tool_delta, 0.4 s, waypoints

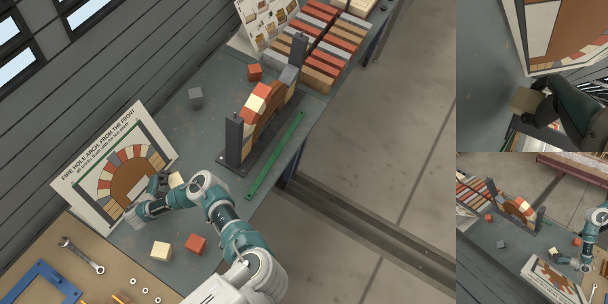R -198 1308 640, 79 46 42, -47 0 88, 50, tips 16 14 125, 23 78 125, 6 78 125, -10 41 57, -21 40 52. Base. Camera 1369, 0 86 51, 100 -1 0

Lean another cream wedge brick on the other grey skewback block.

R421546498489520493485t502539489i498480496m500480494r499501499l500500500 B500500500
